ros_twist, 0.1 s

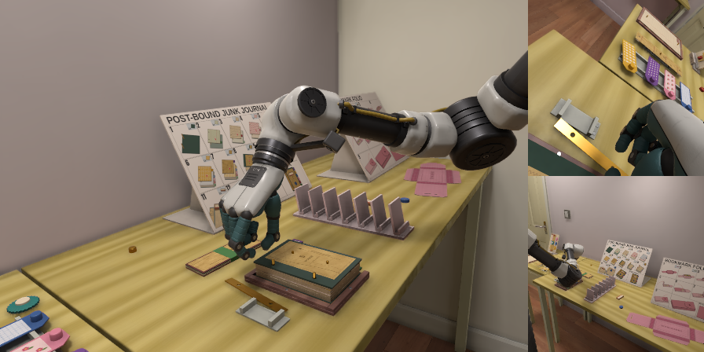R 451 -345 836, 0 1 -100, 73 68 1, 8, tips 17 30 107, 18 64 108, 6 43 74, -10 40 66, -21 39 59. Base. Camera 481 165 1092, -9 -96 -25, -99 10 -5

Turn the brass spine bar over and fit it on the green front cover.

twist: {linear: {x: 0.106, y: -0.053, z: -0.068}, angular: {x: -0.06, y: 0.00, z: -0.22}}
gripper: {position: 0.014}
thumb: {thumb_x: 0.000, thumb_y: 0.000, thumb_z: 0.000}
index: {index_x: 0.000, index_y: 0.000, index_z: 0.000}
middle: {middle_x: 0.000, middle_y: 0.000, middle_z: 0.000}
ring: {ring_x: 0.000, ring_y: 0.000, ring_z: 0.000}
little: {little_x: 0.000, little_y: 0.000, little_z: 0.000}
cmd_vel: {linear: {x: 0.000, y: 0.000}, angular: {z: 0.00}}
